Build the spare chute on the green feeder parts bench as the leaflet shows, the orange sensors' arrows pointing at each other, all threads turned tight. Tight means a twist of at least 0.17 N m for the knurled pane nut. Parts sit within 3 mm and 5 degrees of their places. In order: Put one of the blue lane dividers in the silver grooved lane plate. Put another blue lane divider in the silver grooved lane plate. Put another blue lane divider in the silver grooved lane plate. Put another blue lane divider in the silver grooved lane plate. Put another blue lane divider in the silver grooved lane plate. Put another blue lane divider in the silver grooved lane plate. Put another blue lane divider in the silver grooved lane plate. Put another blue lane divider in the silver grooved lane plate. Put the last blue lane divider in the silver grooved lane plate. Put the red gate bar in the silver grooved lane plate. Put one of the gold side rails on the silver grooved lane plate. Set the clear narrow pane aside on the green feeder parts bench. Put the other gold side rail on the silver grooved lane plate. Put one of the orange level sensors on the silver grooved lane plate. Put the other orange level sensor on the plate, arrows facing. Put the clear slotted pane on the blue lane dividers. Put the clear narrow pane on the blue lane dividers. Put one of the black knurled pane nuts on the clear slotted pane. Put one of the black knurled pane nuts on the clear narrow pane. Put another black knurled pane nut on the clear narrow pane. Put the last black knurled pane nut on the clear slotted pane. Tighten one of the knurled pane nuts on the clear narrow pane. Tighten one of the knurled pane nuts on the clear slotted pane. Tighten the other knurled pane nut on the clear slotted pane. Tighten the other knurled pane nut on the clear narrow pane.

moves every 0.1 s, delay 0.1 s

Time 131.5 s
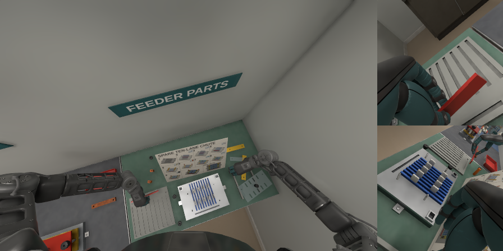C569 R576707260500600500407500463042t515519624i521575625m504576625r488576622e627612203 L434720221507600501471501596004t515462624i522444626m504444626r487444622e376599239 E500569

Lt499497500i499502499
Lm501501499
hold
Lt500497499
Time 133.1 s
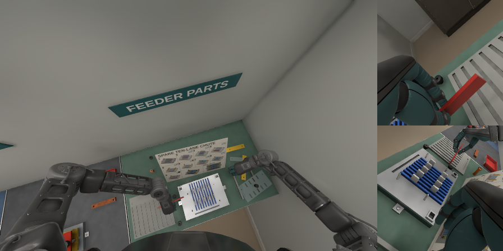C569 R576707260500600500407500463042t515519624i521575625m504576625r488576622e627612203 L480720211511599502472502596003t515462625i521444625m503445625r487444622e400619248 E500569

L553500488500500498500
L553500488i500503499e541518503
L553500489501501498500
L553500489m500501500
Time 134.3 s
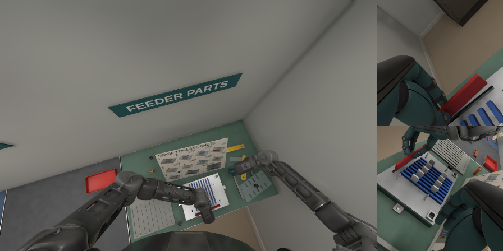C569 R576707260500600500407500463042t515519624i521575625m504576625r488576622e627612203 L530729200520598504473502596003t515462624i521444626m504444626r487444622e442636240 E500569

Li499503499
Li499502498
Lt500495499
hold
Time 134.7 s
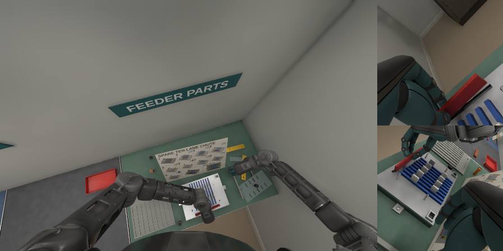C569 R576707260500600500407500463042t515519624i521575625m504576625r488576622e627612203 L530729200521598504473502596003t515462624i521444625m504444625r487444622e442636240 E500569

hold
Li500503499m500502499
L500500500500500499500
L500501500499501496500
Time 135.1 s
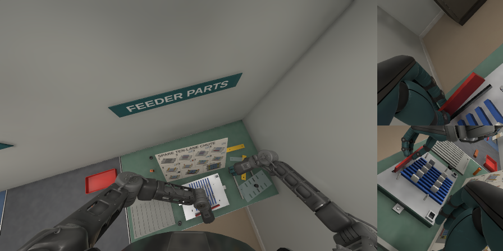C569 R576707260500600500407500463042t515519624i521575625m504576625r488576622e627612203 L530729200521598504473502596003t515462624i521444625m504444625r487444622e442636240 E500569

L499501500499503492500
L498501501499504490500i501504499
L498501501499503490500
L499501500499502494500
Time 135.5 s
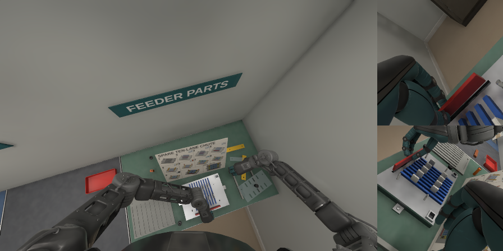C569 R576707260500600500407500463042t515519624i521575625m504576625r488576622e627612203 L530729200533594501478506597003t515462624i522444625m504444625r487444622e438636240 E500569

hold
hold
hold
L500501500500497500500
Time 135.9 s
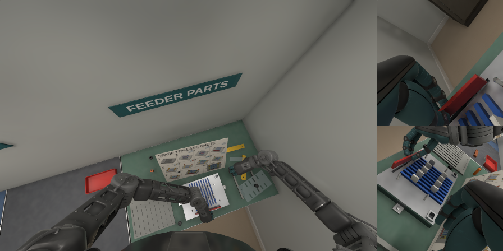C569 R576707260500600500407500463042t515519624i521575625m504576625r488576622e627612203 L530729200535594501479507597003t515462624i522445625m504444625r487444622e438636239 E500569

L500502499500495499500i499503500
L499504499
L500505500i499503499m500502498
L500505500
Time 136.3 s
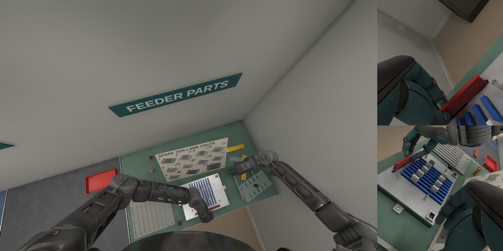C569 R576707260500600500407500463042t515519624i521575625m504576625r488576622e627612203 L530731200536593502474507596003t515462625i521445626m504445625r487444622e437637238 E500569

L498503499499499501500m500501499
L498502499499499502500i499503499
L500503500499500503500
L502503500
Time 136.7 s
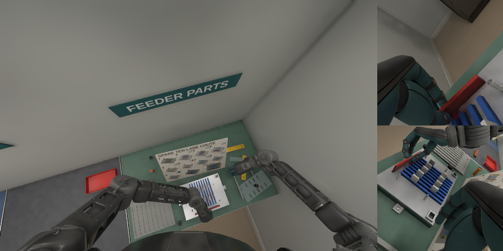C569 R576707260500600500407500463042t515519624i521575625m504576625r488576622e627612203 L530732200533594501474508596003t515462624i520444626m504444625r487444622e438637237 E500569

L501503500499500502500
hold
Lm500502500
Lt501495499
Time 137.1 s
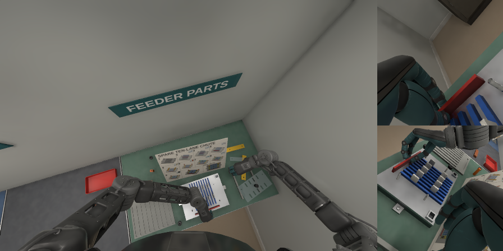C569 R576707260500600500407500463042t515519624i521575625m504576625r488576622e627612203 L530733200532595501473508596003t514462624i520445626m504444625r487444622e439637237 E500569

Li501503499
Lt502500498i501498498m500497499r500495500
Lt502501498i501497498m500496499
Li500496499m500496500
Lt501502500r500499500
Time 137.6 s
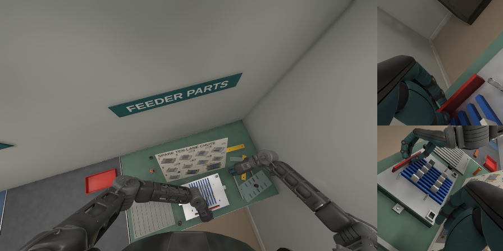C569 R576707260500600500407500463042t515519624i521575625m504576625r488576622e627612203 L530733200532595501473508596006t516462623i521442624m504441624r487439622e439637237 E500569

Lt500503500i500498501
L500499500t500504501i500499501
L500497500
L500497501t500503501
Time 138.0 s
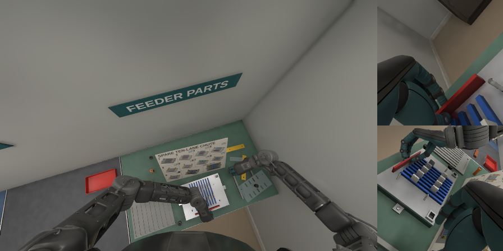C569 R576707260500600500407500463042t515519624i521575625m504576625r488576622e627612203 L530733200532595501473508596010t516465623i521439625m504440625r487439622e439637237 E500569

L500497501e500498506
L500496500t499501501
L500496500
L500498500
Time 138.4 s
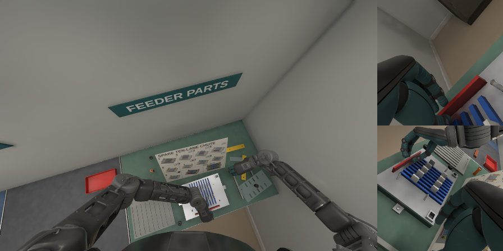C569 R576707260500600500407500463042t515519624i521575625m504576625r488576622e627612203 L530731200532595501473508596013t515467624i521439625m504440625r487439622e438636239 E500569

hold
hold
Rt501499500i500501500m500499500
Rt500492501i499509501m500491497r500494498
Rt500482501i497520501m501475480r501478487
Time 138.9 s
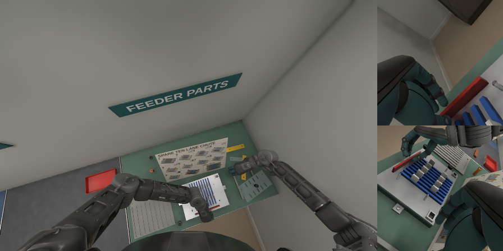C569 R576707260500600500407500463044t515516625i521578626m504573624r488574621e627612203 L530731200532595501473508596013t515467624i521439625m504440625r487439622e438636239 E500569

Rt500475499i495524499m502470459r502467467
Rt500478498i495520497m502480460r502473454
Rm501494477r502489462
Rm500498491
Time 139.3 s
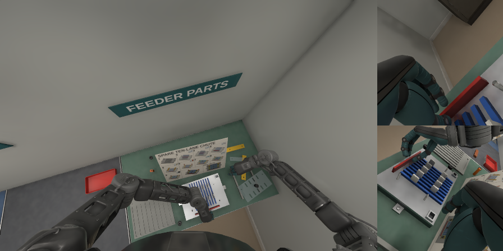C569 R576707260500600500407500463069t515489623i515604624m506543580r490540574e627612203 L530731200532595501473508596013t515467624i521439625m504440625r487439622e438636239 E500569

Rm500500495r500501492
Rm500501496r500500497
hold
hold
hold
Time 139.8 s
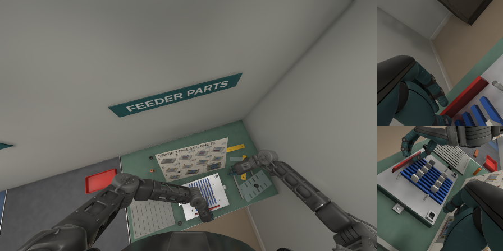C569 R576707260500600500407500463071t515488623i515604624m506544575r490540566e627612203 L530731200532595501473508596013t515467624i521439625m504440625r487439622e438636239 E500569

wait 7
R502500508498509499500t500511501i500493501 L500488500
R503500516495518499500t500516500i500488501 L498476500500499501500
R504500524494526499500t500514498i500489500 L488471505500493502500
R505501526493530499500t500510493i500493498 L477473509499486503500
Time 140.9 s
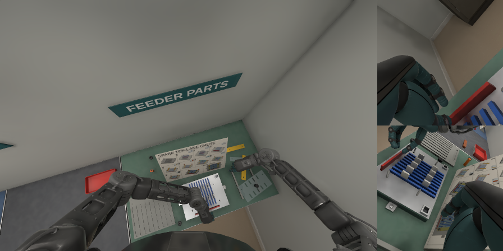C569 R577707267500600493401500490048t515505623i515591626m506544575r490540566e626614204 L527722201530595503467508594013t515467624i521439625m504440625r487439622e433634243 E500569

R506502527492532500500t501512485i500491488 L464481513499479504500
R507503527492532501500t501510485i501488482 L458488516499474505500
R508504527492532502500t500504491i501490485e490511501 L454492517498472505500
R508505527492532503500t500505496i500498497 L454492518497472505500
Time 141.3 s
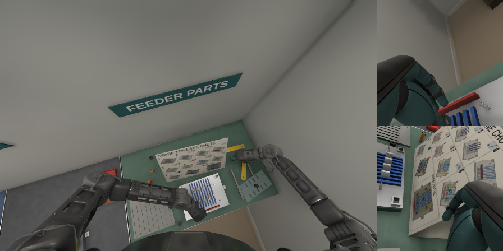C569 R580708277494598483405499530030t516516608i516577609m506544575r490540566e623617205 L512717207522597509439506579013t515467624i521439625m504440625r487439622e410630238 E500569

R509507527492532504500t501512497i501493500m500500498r500500498 L453493519497472505500
R510508527492532504500t500502500i501495498m500500499r499500500 L453493519496472505500
R510511526492532505500t500507499i502488493m500500498r500500498 L453493518496472504500
R510512527493532507500t500495501i500503499m500500501r500500501 L454493519496472504500
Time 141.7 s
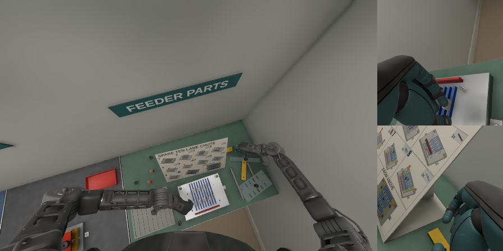C569 R583711288478595477428500570020t516522606i517570606m506544573r490540565e618622206 L492714216511599510412505548013t515467624i521439625m504440625r487439622e389622225 E500569

R511514525494531509500t500496500 L454493519495472504500
R512518524495530509500i499507502 L454493520495471503500
R511525522496527508500 L453493520495471502500
R509532517497522507500 L454493518495473502500
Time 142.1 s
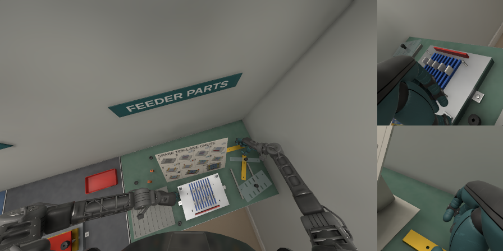C569 R587719298457589484464500593026t516518606i516575607m506544574r490540566e611628210 L472711224503600505400502508013t515467624i521439625m504440625r487439622e375610213 E500569

R505535510498514504500 L459494517495476501500
R503535504 L468495514496480501500
R501533501 L481497508498488501500
R500529500
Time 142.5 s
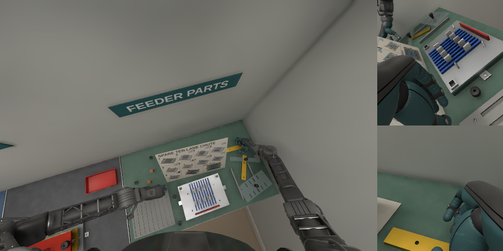C569 R588733301451586487476500597026t516518606i516575607m506544574r490540566e601632221 L458709229500600499402500480013t515467624i521439625m504440625r487439622e369601207 E500569

R500518499 L500500501
hold
hold
hold
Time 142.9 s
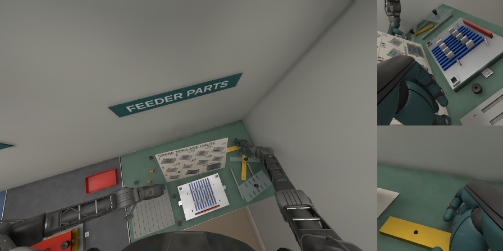C569 R588737301452587488475500597026t516518606i516575607m506544574r490540566e598633226 L458709229500600500402500480013t515467624i521439625m504440625r487439622e369601207 E500569

R494502499
R489504498500501500500
R488508498
R493510499
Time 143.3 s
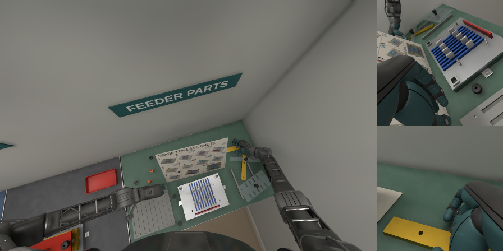C569 R584739300452587488476500597026t516518606i516575607m506544574r490540566e596634225 L458709229500600500402500480013t515467624i521439625m504440625r487439622e369601207 E500569

R498511501
R499511500
hold
R499504498r500500501
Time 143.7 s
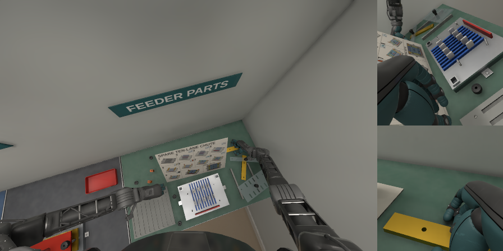C569 R583742301452587489476499597026t516518606i516575607m506544574r490540565e593633232 L458709229500600500402500480013t515467624i521439625m504440625r487439622e369601207 E500569

hold
Rr500500502
Rt501505500i501495500
hold
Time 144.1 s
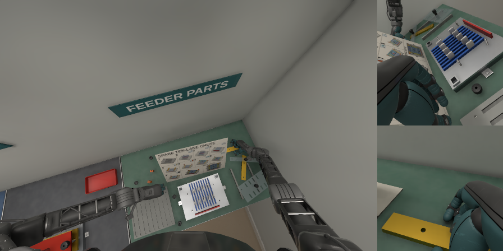C569 R583743301452587489476499597025t516519606i517574607m506544574r490540564e593633232 L458709229500600500402500480013t515467624i521439625m504440625r487439622e369601207 E500569

Ri500495500
Rt500499500i500495500
Rt499496500i500495500
Ri500495500
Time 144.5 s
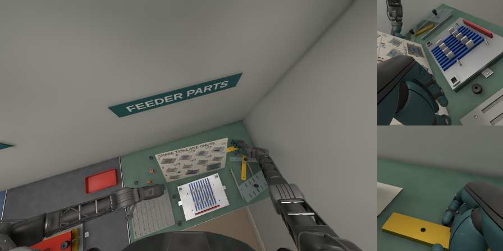C569 R583743301453587489476499597020t517521607i517567608m506544574r490540564e593633232 L458709229500600500402500480013t515467624i521439625m504440625r487439622e369601207 E500569

Rt500498500i501495500
Ri501495500
Rt500501500i500499500
Rt500503500i500498499m500500499r500501501
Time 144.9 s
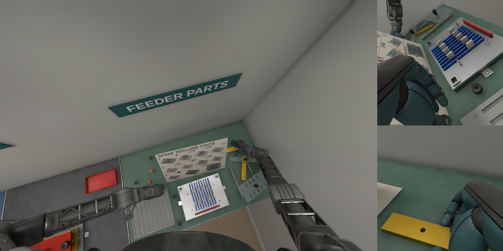C569 R583743301453587489476499597020t516519607i518564608m506544574r490540565e593633232 L458709229500600500402500480013t515467624i521439625m504440625r487439622e369601207 E500569

Rt500506499i500496498m500500497r500501498
Rt500508498i501493497r500500497
R500501495m500500497r500500497
R500495496t501507497i502491496m500500497r500500497
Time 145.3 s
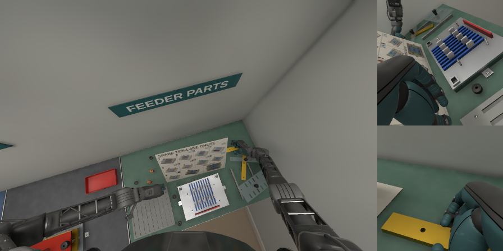C569 R584743301452587489476500597016t516523607i518564608m506544571r490541562e593633232 L458709229500600500402500480013t515467624i521439625m504440625r487439622e369601207 E500569

R500487497m500500497r500501497
R500475500t500504497i502491496m500500497r500501497e517501464
R500466501t499501498i501493497m500500497r500501497e521498462
R499467500t499502498i501492497m500500497
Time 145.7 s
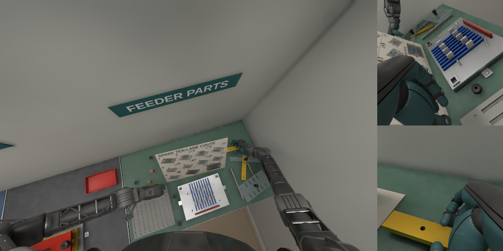C569 R583734301452587488476500597015t518524607i518565609m506544567r490542558e599634219 L458709229500600500402500480013t515467624i521439625m504440625r487439622e369601207 E500569

R499473500t499503498i501491496m500500497r500501498
R499484500t499504498i501491496
Rt499505497i501490495m500501498r500501499
Rt499506497
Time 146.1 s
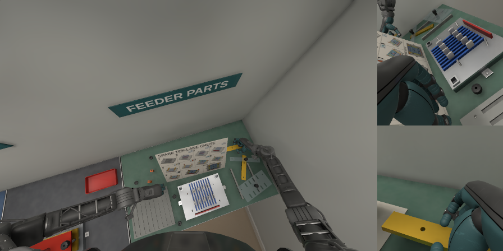C569 R583727300452587488476500597015t517524608i518564609m506544564r490543556e604632212 L458709229500600500402500480013t515467624i521439625m504440625r487439622e369601207 E500569

hold
hold
R500500501e508495504
Re516490507
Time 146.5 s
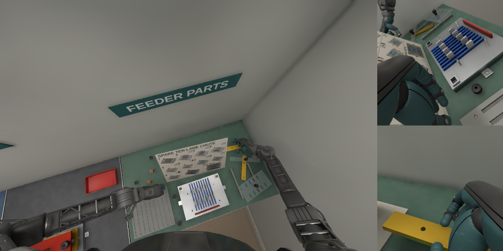C569 R583727300452587488476500597016t517524608i517564609m506545563r490543556e605631213 L458709229500600500402500480013t515467624i521439625m504440625r487439622e369601207 E500569

Re520487509
Re518486510
Re517487511
R500499500e515487512
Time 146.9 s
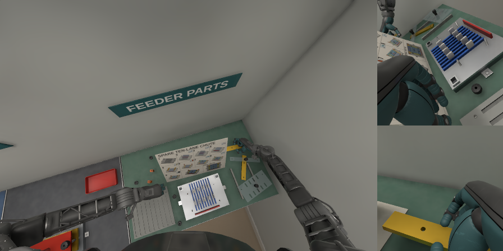C569 R583727301452587488476500597016t517524608i517564609m506545563r490543556e613626217 L458709229500600500402500480013t515467624i521439625m504440625r487439622e369601207 E500569

Re513488512
Re511488512
Re510489513
Re509490513
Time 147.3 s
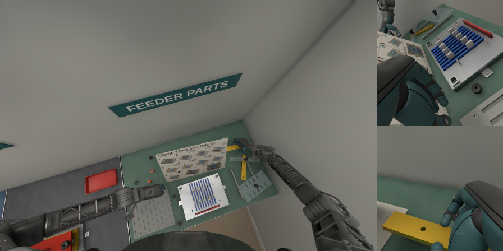C569 R583727300452587488476500597016t517524608i517564609m506545563r490543556e618621222 L458709229500600500402500480013t515467624i521439625m504440625r487439622e369601207 E500569

R501500500e507490512
Re506491512
Re506491513
Re505491513
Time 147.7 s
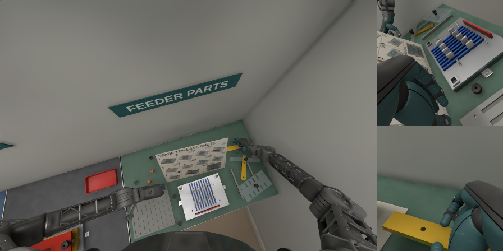C569 R583727300452587488476500597016t517524608i517564609m506545563r490543556e620617227 L458709229500600500402500480013t515467624i521439625m504440625r487439622e369601207 E500569

Re504491512
Re503492512
Re503492512
Re502492512
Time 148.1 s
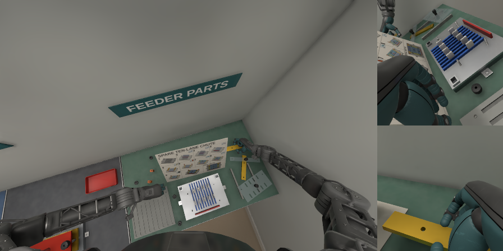C569 R583727300452587488476500597016t517524608i517564609m506545563r490543556e622613232 L458709229500600500402500480013t515467624i521439625m504440625r487439622e369601207 E500569

Re501493512
R502495492500499501500
R507489480500497500500
R513483468500496500500
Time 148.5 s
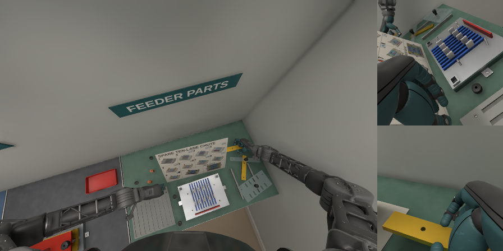C569 R585725297452587487474500597016t517524608i517564609m506545563r490543556e625609232 L458709229500600500402500480013t515467624i521439625m504440625r487439622e369601207 E500569

R515478461500496500500
R514476456
R511477453
R505482456500503500500e518476470
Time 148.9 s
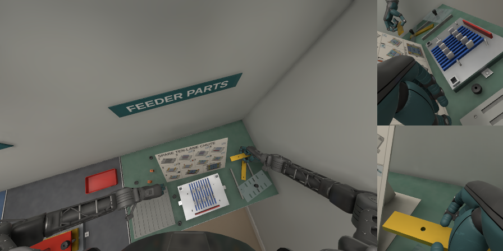C569 R590716279453587486471500596016t517524608i517564609m506545563r490543556e636598220 L458709229500600500402500480013t515467624i521439625m504440625r487439622e369601207 E500569

R499486460501507500500e513481471
R496490463501509500500t498505496e509486471
R493493466500511500500e505492471
R489496471500513501500e502497471
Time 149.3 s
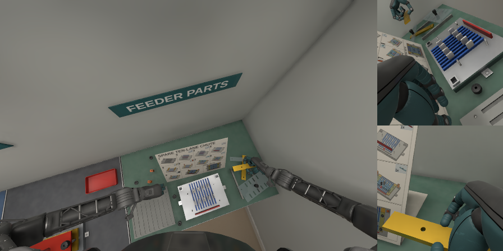C569 R589711264452587493484499599015t516525608i517565609m506545563r490543556e640591208 L458709229500600500402500480013t515467624i521439625m504440625r487439622e369601207 E500569

R486498473500514501500e499501470
R485500474501516500500e495505466
R482502475501519499500e489511459
R479505475500521499500
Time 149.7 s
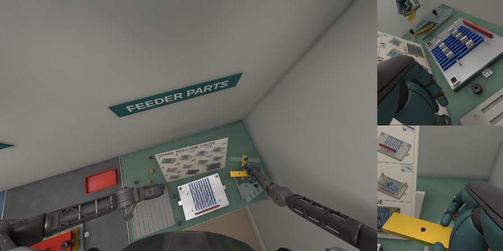C569 R583710254451587505507498600015t516525608i517565609m506545563r490543556e638593194 L458709229500600500402500480013t515467624i521439625m504440625r487439622e369601207 E500569

R476507474500524500500
R472508474500528499500
R467511474500531499500
R463514478500532499500
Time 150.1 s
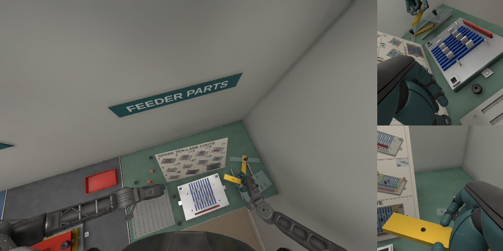C569 R572714244457587523545499589015t516525608i517565609m506545563r490543556e627603176 L458709229500600500402500480013t515467624i521439625m504440625r487439622e369601207 E500569

R463515482500532499500
R462515485500532499500
R462516485500532500500
R462516485500532500500
